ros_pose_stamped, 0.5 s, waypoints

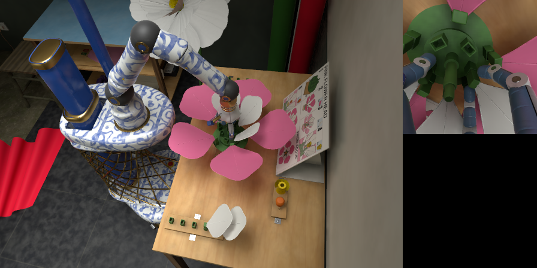R 480 36 896, -5 14 -99, -31 94 15, 52, tips 0 -60 146, 19 10 147, -19 10 146. Base. Camera 635 -702 1933, -21 53 -82, 97 21 -11
pose: {position: {x: 0.4804, y: 0.0356, z: 0.8958}, orientation: {x: 0.157, y: -0.985, z: -0.072, w: 0.014}}
gripper: {position: 0.0524}
thumb: {thumb_x: 0.0000, thumb_y: -0.0601, thumb_z: 0.1464}
index: {index_x: 0.0189, index_y: 0.0101, index_z: 0.1471}
middle: {middle_x: -0.0185, middle_y: 0.0102, middle_z: 0.1465}
base: {forward: 0.0000, left: 0.0000, turn_left: 0.000}

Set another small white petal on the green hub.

pose: {position: {x: 0.4809, y: 0.0358, z: 0.8957}, orientation: {x: 0.156, y: -0.985, z: -0.069, w: 0.016}}
gripper: {position: 0.0497}
thumb: {thumb_x: 0.0000, thumb_y: -0.0595, thumb_z: 0.1465}
index: {index_x: 0.0177, index_y: 0.0099, index_z: 0.1470}
middle: {middle_x: -0.0175, middle_y: 0.0088, middle_z: 0.1472}
base: {forward: 0.0008, left: 0.0003, turn_left: 0.000}
